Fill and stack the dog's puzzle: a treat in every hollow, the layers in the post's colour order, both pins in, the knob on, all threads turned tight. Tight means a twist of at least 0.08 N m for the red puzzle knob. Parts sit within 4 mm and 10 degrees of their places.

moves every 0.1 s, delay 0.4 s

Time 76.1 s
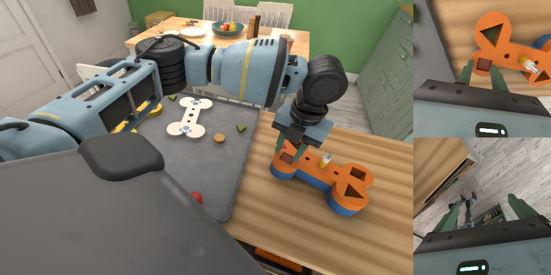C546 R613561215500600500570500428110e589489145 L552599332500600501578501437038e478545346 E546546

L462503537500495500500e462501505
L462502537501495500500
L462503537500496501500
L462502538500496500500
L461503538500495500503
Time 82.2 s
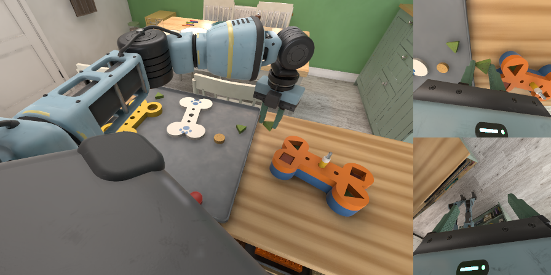C546 R613561215500600500570500428110e589489145 L548595356500600500582501442030e469543349 E546546

L508507494
hold
hold
hold
L499503500500501500500
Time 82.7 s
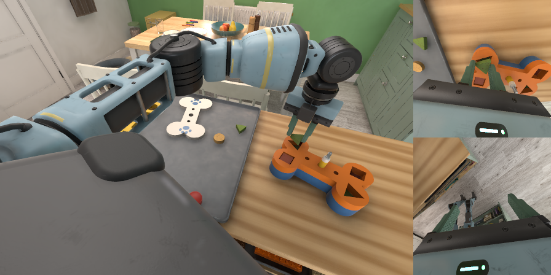C546 R613561215500600500570500428110e589489145 L563596344500600500578501437030e486543343 E546546

L499506500500501501500
L499507500
L500507499
L500507500
L500506500500500500511
hold
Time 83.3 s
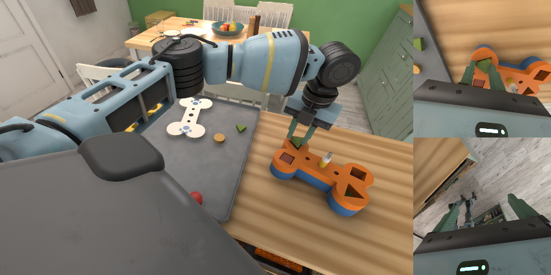C546 R613561215500600500570500428110e589489145 L563598344499600500577501437030e487544342 E546546

L500501500
hold
hold
hold
L499495501
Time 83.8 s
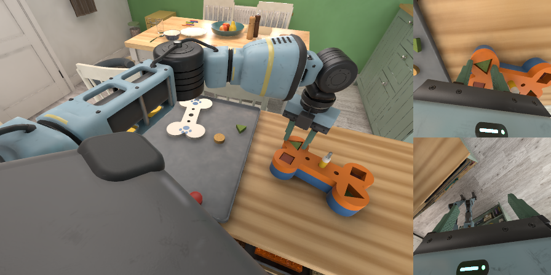C546 R613561215500600500570500428110e589489145 L563601344499600500577501437041e487546342 E546546

L495490503500499500500
L484488511500498500500
L471490520500496500500
L461495527500495500500e462495515
L457500529500495500500e458497514
L457502530499495500500e458500511
L457502530499494500503e461502509
L456502530500494500500e461501507
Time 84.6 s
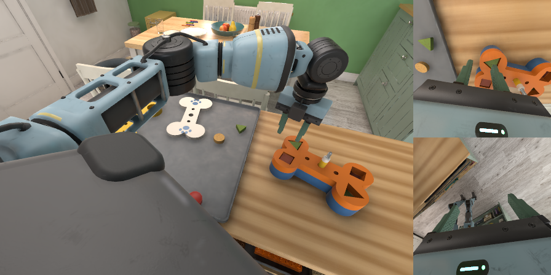C546 R613561215500600500570500428110e589489145 L556597349499600501579501439041e480544345 E546546

L456503529500494500500e460501504
L457501530500494500500
L457502530500495500500
L456504530500495501500
L456503531500494501500
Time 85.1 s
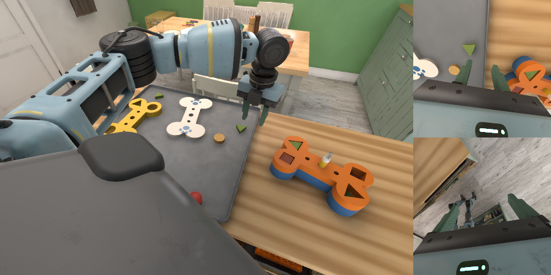C546 R613561215500600500570500428110e589489145 L535597363500600500585500447044e457544351 E546546

L457502530500494500500
L457502530501495500500e473498496
L456502530501495500500e476497496
L457502530500494500503e479499495
L457502530500494500500
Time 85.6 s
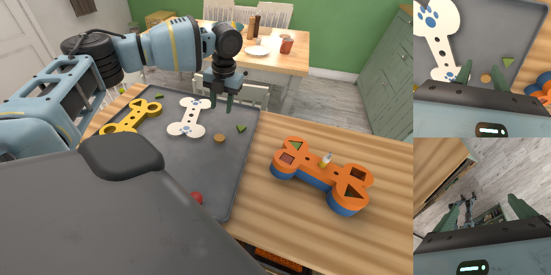C546 R613561215500600500570500428110e589489145 L509599381499600500590500457044e439545351 E546546

L457503530501495500500
L457503530501495500500
L456502530500494500500
L457503530500494501500
L457503530501494501500
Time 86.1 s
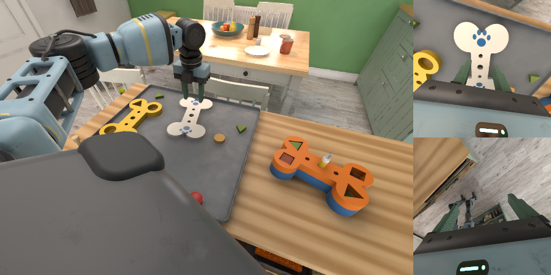C546 R614562215500600500570500428110e589489145 L485600397500600500594500467047e426545349 E546546

L461505527501495500500
L465508524500496500500
L477510516500497500500
L489509509e504499500
L496505503501499501500
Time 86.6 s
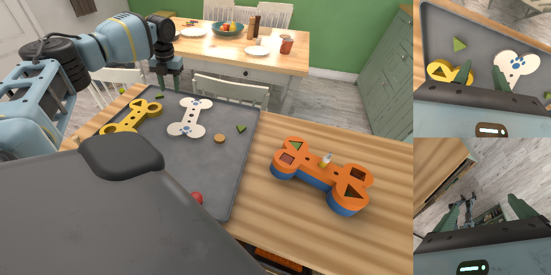C546 R613562215500600500570500428110e589489145 L462602413500600500597500477047e422547347 E546546

hold
hold
hold
L500504500
L500508500
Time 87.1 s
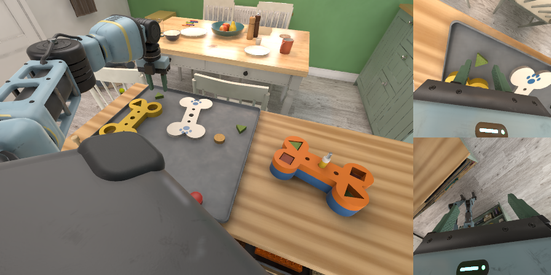C546 R613562215500600500570500428110e589489145 L450606420500600500598500482047e425547348 E546546

L500512500500499499500
L500515500
L500513500
L501508499
hold
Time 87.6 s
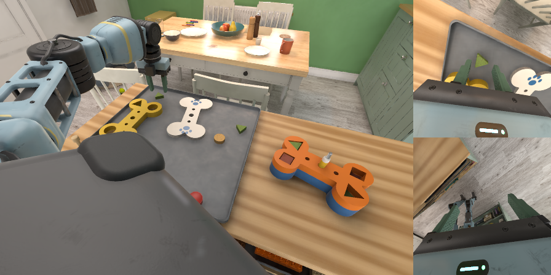C546 R613561215500600500570500428110e589489145 L450607420500600500598501482047e425548348 E546546

L500501500
L500500500500500500481
L500500500
hold
hold
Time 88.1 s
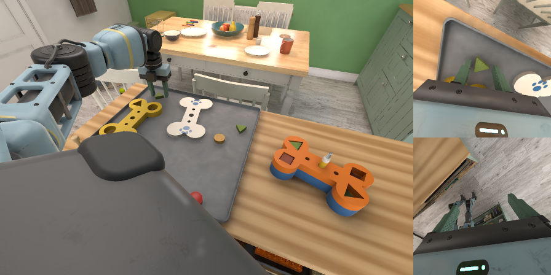C546 R613562215500600500570500428110e589489145 L450613420500600500599500483047e425550348 E546546

L500499500
L501494499
L504489497
L514485488500501500500
L524483479499503500500
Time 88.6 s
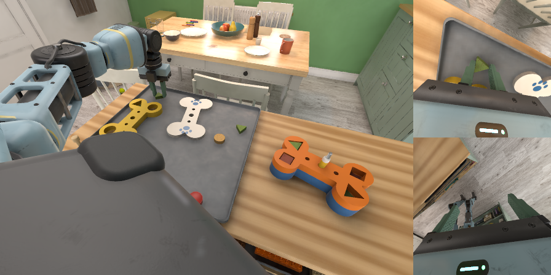C546 R613562215500600500570500428110e589489145 L450613420500600500599500483030e425550348 E546546

L533484471499504500500
L538487467500504500500
L540489466500504500500
L540489466499504500500e502494501
L539490466499504500500
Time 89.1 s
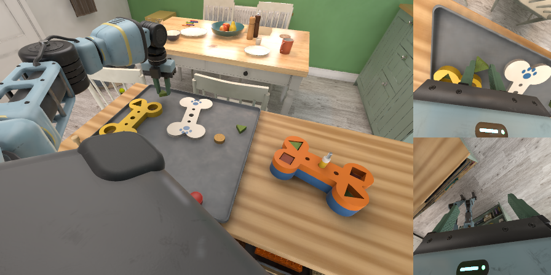C546 R613561215500600500570500428110e589489145 L458606414500600500598500480030e421547347 E546546

L539490465500504500500
L540490465499504500500
L540490466499504500500
L540490465499504500500
L540489466500504499500e519494505
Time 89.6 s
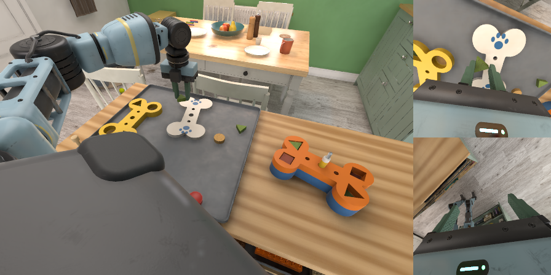C546 R613561215500600500570500428110e589489145 L479599395500600500596500473030e420545346 E546546

L539489466500504500500
L539490465499504500500
L539491465499504500500
L540490466500504500500
L539490466500504500500e533493502
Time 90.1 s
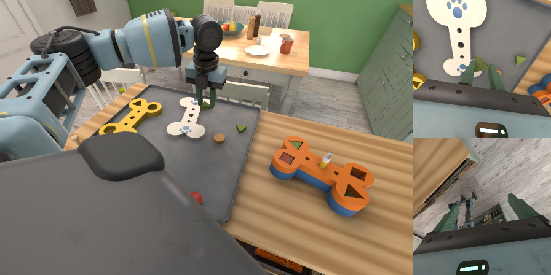C546 R613561215500600500570500428110e589489145 L501594377500600501594500466030e428544349 E546546

L540490466499504500500e537492501
L540489466499504500500e538492499
L539490465500504500500e539494497
L540488466500504499500e540491494
L539491466500504500500
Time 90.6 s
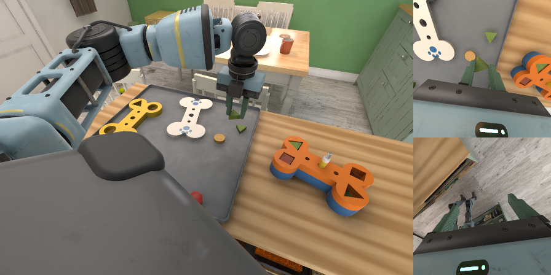C546 R613562215500600500570500428110e589489145 L523588358499600500591501459030e445542351 E546546

L540490466500504500500
L539490465500504500500
L539490466500504499500
L540489466500504499500
L539490466500504500500e543491477
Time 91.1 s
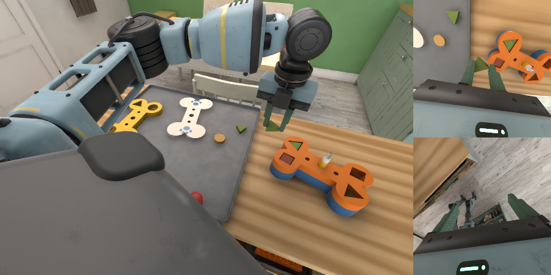C546 R614562215500600500570500428110e589489145 L545583340499600500588501452030e467538349 E546546

L539491465500504500500e541490474
L539494466500504500500e540493471
L539499467500504499500e537498470
L533517471500504499500e532509474
L526532478500504500500e524516479
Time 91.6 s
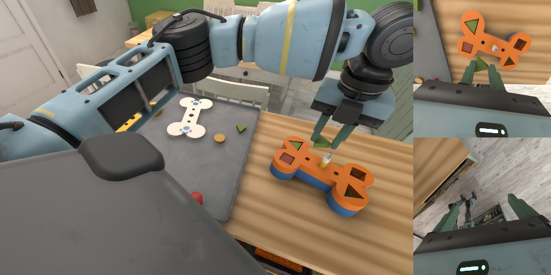C546 R613562215500600500570500428110e589489145 L566577321499600500584501445030e491534339 E546546

L516541486500504500500e516520487
L509540493500503499500e507520495
L503531498500502499500
L501519500
L500508500
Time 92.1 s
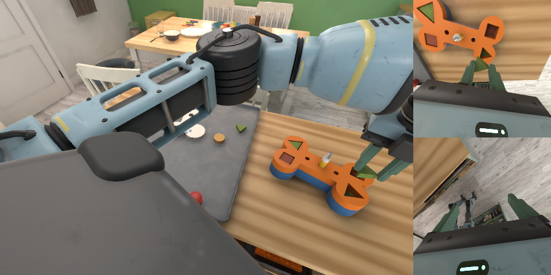C546 R613561215500600500570500428110e589489145 L583583307499600500580501440030e509536325 E546546

hold
hold
hold
L500502500
L500505500500501500500
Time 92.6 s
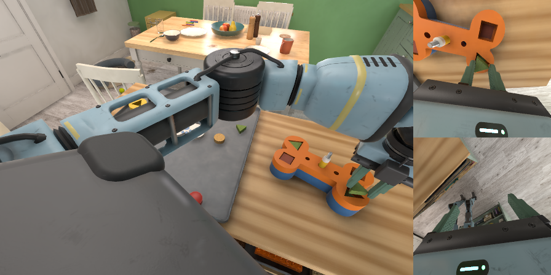C546 R613561215500600500570500428110e589489145 L585597305499600500578501437030e511543323 E546546

L499507500
L500507500
L500507500
L500506500500500500512
hold
L500501500
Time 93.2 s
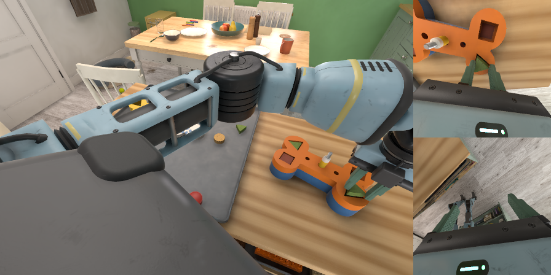C546 R613561215500600500570500428110e589489145 L585599305500600500577501436030e511544323 E546546

hold
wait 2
L500495500
L500489500
L500480500
L500472500
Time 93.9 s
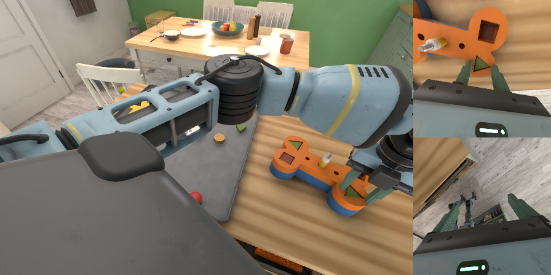C546 R613561215500600500570500428110e589489145 L585601305500600500577500437042e511545323 E546546

L500467500
L500469500e501481497
L500477500
L500486500
L500494500
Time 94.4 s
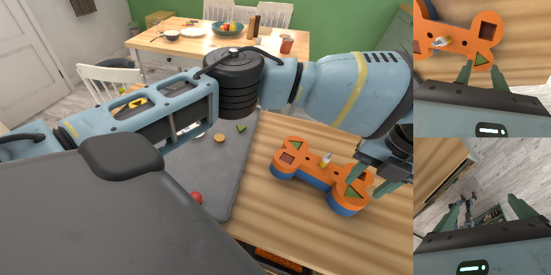C546 R613561215500600500570500428110e589489145 L585593305500600500577500437042e511541323 E546546

hold
hold
hold
B500499500
B500495501
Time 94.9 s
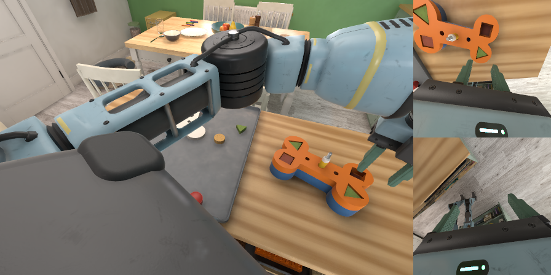C546 R613562215500600500570500428110e589489145 L585583305500600500577500436042e511536323 E546546

B500489503
B501483505
B502478505
B502474506
B501470507
B501467508
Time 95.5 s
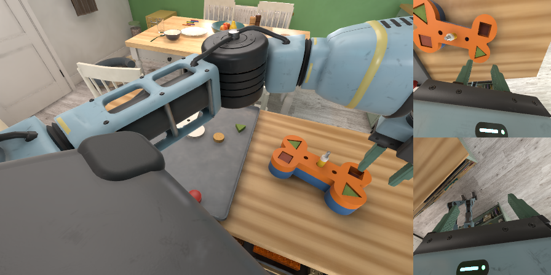C546 R614561215500600500570500428110e589489145 L585582305500600500577500436042e511536323 E546546

B502466509
B502464509
B502464509
B502466509
B502468508
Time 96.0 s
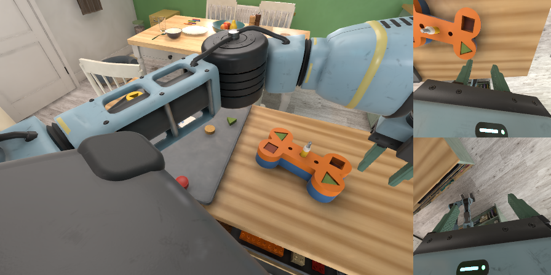C546 R613562215500600500570500428110e588489146 L585582305500600500577500436042e510536324 E546546

B502469507
B502473506
B501477506
B501483505
B501488503
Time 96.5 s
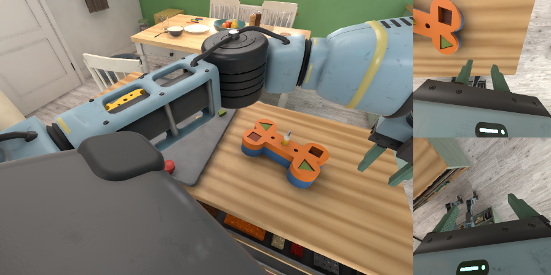C546 R613562215500600500570500428110e588489146 L585582305500600500577500436042e510536324 E546546

B500493501
hold
hold
L499500500
hold
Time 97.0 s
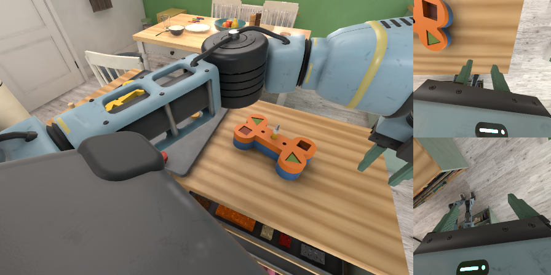C546 R613562215500600500570500428110e589489145 L585582305500600500577501437042e511536323 E546546

hold
hold
hold
hold
L494501502500499500500
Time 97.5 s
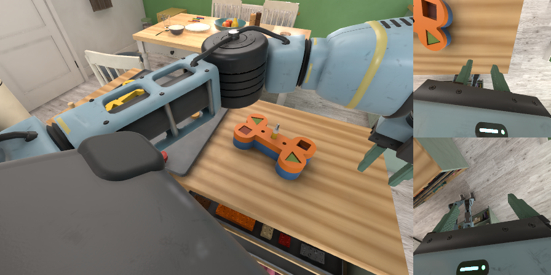C546 R613562215500600500570500428110e589489145 L585582305500600500577500436042e511536322 E546546

L487502504500498500500
L475503509500497500500
L465505512500496500500
L456506515499494500500
L452506516499494500500e458503531
L450506517500494501500e456501528
